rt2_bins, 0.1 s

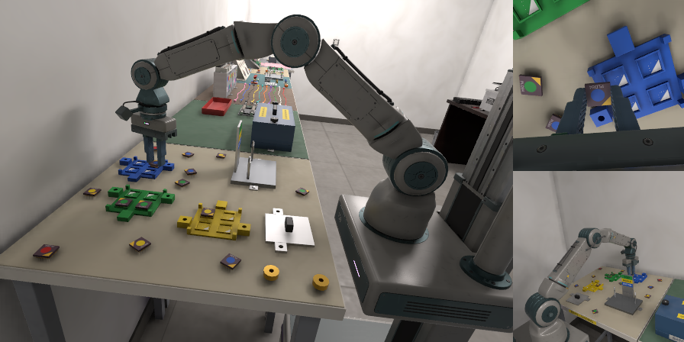R 693 -80 49, -1 1 -100, 94 -35 -1, 27. Camera 402 645 393, 2 -90 -43, -99 -7 10

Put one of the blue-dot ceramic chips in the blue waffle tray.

0 133 127 125 128 128 146 204
